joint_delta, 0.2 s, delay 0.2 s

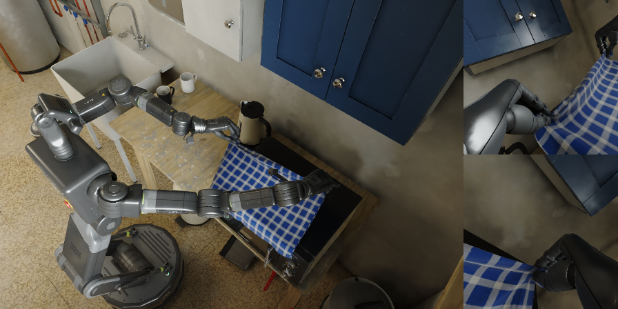R joints 73 42 31 54 19 -79 -43, 538 -708 1253, 42 -18 -89, 88 -14 44, 0, tips 14 40 124, 21 50 126, 4 49 126, -13 47 122, -27 86 110. L joints 101 -13 -93 72 28 -40 92, 504 -334 1234, 36 -56 -74, -67 40 -63, 0, tips 18 -40 126, 24 -53 127, 4 -49 125, -12 -47 122, -28 -49 109. Torso joints 379. Camera -132 -910 2261, 44 42 -80, 68 -73 0

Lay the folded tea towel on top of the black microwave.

R490483505440506585480500t506537480i498477489m501488493r500500500 L444489515434476543453500t500479492i496515494m500505498r500500500l501500500 T499
